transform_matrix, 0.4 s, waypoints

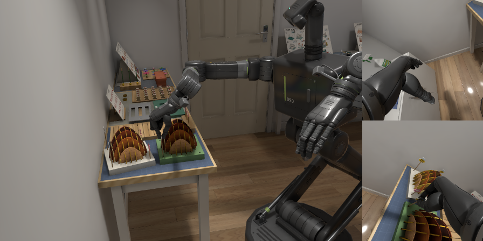R 622 -194 122, 7 -4 -100, 87 -48 8, 0, tips 15 36 125, 17 49 125, 7 43 72, -10 40 65, -21 39 58. L 384 302 230, 0 0 -100, -100 0 0, 96, tips 15 12 123, 21 -106 124, 4 -106 125, -13 -107 122, -28 -104 102. Base. Camera 1027 755 629, -43 -81 -40, -87 49 -5
right matrix: 0.485 0.872 0.066 0.622 0.875 -0.483 -0.037 -0.194 0.000 0.076 -0.997 0.122; gripper: 0.000; thumb: 0.015 0.036 0.125; index: 0.017 0.049 0.125; middle: 0.007 0.043 0.072; ring: -0.010 0.040 0.065; little: -0.021 0.039 0.058
left matrix: 0.001 -1.000 -0.002 0.384 -1.000 -0.001 0.000 0.302 0.000 0.002 -1.000 0.230; gripper: 0.096; thumb: 0.015 0.012 0.123; index: 0.021 -0.106 0.124; middle: 0.004 -0.106 0.125; ring: -0.013 -0.107 0.122; little: -0.028 -0.104 0.102
base: 0.000 0.000 0.000

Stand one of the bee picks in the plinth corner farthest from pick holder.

right matrix: 0.485 0.872 0.066 0.622 0.875 -0.483 -0.037 -0.195 0.000 0.076 -0.997 0.121; gripper: 0.002; thumb: 0.015 0.031 0.125; index: 0.016 0.059 0.127; middle: 0.007 0.043 0.073; ring: -0.010 0.040 0.066; little: -0.021 0.039 0.059
left matrix: 0.001 -1.000 -0.001 0.384 -1.000 -0.001 0.000 0.301 0.000 0.001 -1.000 0.230
